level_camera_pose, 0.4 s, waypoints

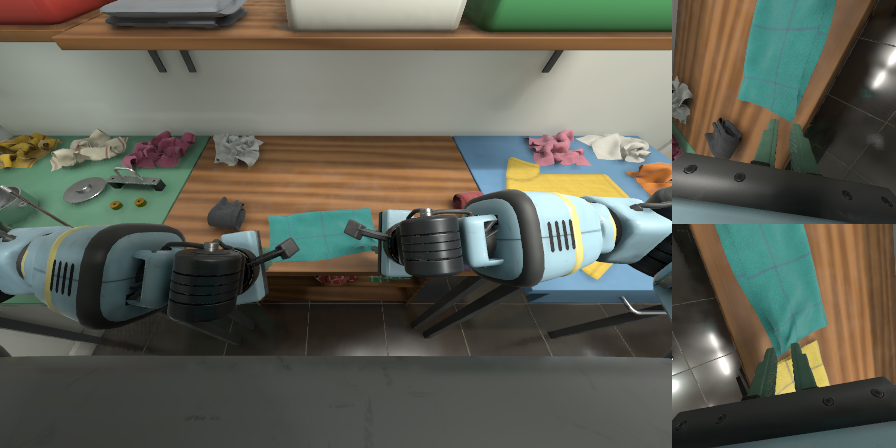R 90 421 254, -14 84 53, 3 -53 85, 19. L -149 422 215, 0 82 57, 16 56 -81, 16. Base. Head 0 54. Camera 1270, 0 81 58, 100 0 0
R523605313486584553503447585019 L463605304500582557516556419016 B500500500 E500500

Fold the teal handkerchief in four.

R517603317491590542531462587025 L462603307
